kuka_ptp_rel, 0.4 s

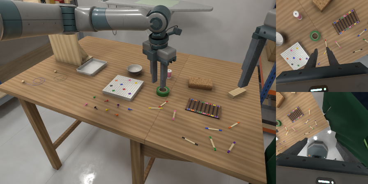R joints 97 15 -86 82 -85 97 -113, 656 -25 300, 0 0 -100, 0 -100 0, 128. L joints 63 53 -66 100 70 -93 58, 621 365 111, 8 3 -100, 27 -96 -1, 38. Torso joints 753. Camera 272 -188 557, 33 72 -61, 91 -42 -1

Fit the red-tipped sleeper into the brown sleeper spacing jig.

R: PTP_REL {A1 0.09, A2 -0.02, A3 0.04, A4 -0.01, A5 0.06, A6 0.08, A7 0.03}
L: PTP_REL {A1 -3.01, A2 -2.85, A3 -2.49, A4 -3.27, A5 -4.78, A6 5.11, A7 2.97}
SET_torso({t1 -1.0})
